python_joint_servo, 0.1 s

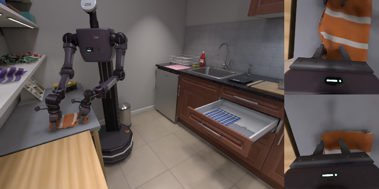R joints 29 0 -23 51 10 -80 67, 583 -169 796, 5 -22 -98, -84 -54 8, 49. L joints 10 -4 -17 71 -38 -56 -2, 494 -38 798, 20 -43 -88, -84 -54 8, 52. Torso joints 839. Base. Camera 1308 507 1356, -92 -8 -39, -8 100 -2
right.servo_j([0.512, 0.000, -0.402, 0.897, 0.173, -1.398, 1.170])
right.gripper.move(0.049)
left.servo_j([0.173, -0.071, -0.294, 1.247, -0.660, -0.983, -0.041])
left.gripper.move(0.052)
torso.move(0.839)
base.move(0.000, 0.000, 0.000)

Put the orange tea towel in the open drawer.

right.servo_j([0.514, 0.003, -0.414, 0.890, 0.176, -1.410, 1.171])
right.gripper.move(0.039)
left.servo_j([0.173, -0.081, -0.279, 1.242, -0.679, -0.994, -0.033])
left.gripper.move(0.042)
